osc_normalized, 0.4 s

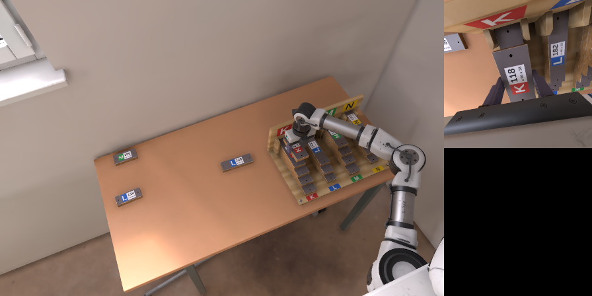R 827 -55 143, 0 0 -100, 0 -100 0, 55. Base. Camera 233 462 1322, 51 -17 -84, -38 -93 -5

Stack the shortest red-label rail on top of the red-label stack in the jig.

[0.189, 0.007, -0.223, 0.000, 0.000, 0.000, 0.17, 0.000, 0.000, 0.000]
